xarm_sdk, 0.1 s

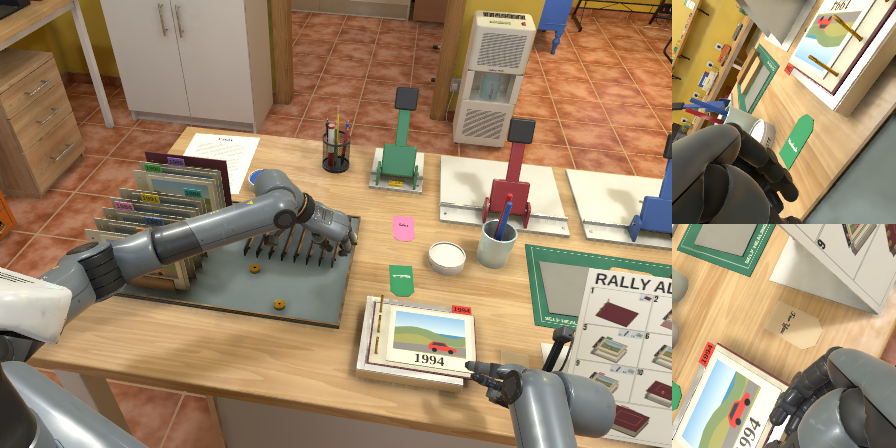R 574 -305 116, 15 91 -40, 48 -42 -77, 13, tips 17 32 124, 25 62 124, 6 61 124, -13 41 66. L 738 72 80, 36 6 -93, -33 94 -6, 12, tips 17 -33 123, 25 -62 124, 6 -61 124, -13 -41 66. Base. Camera 12 -329 870, 66 37 -65, 50 -86 3
right.set_servo_cartesian([574.1, -305.0, 115.7, -117.2, -30.1, 5.0])
right.set_gripper_position(117)
right.move_thumb(17.4, 31.8, 123.9)
right.move_index(24.8, 61.5, 124.3)
right.move_middle(5.6, 61.5, 124.3)
right.move_ring(-13.1, 40.6, 66.4)
left.set_servo_cartesian([737.7, 72.4, 79.9, -176.1, 21.0, -159.0])
left.set_gripper_position(108)
left.move_thumb(16.6, -32.7, 123.1)
left.move_index(24.8, -61.6, 124.3)
left.move_middle(5.6, -61.1, 124.5)
left.move_ring(-13.1, -40.6, 66.4)
base.move(0.0, 0.0, 0.0)

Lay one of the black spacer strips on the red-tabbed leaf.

right.set_servo_cartesian([574.8, -303.7, 117.0, -120.8, -34.8, 14.7])
right.set_gripper_position(118)
right.move_thumb(17.4, 31.1, 123.9)
right.move_index(25.0, 61.5, 124.3)
right.move_ring(-13.4, 40.7, 65.8)
left.set_servo_cartesian([737.7, 72.6, 79.9, -176.1, 21.0, -159.0])
left.set_gripper_position(109)
left.move_thumb(16.6, -32.8, 123.2)
left.move_index(24.7, -61.7, 124.2)
left.move_middle(5.6, -61.5, 124.5)
left.move_ring(-13.3, -40.8, 66.3)
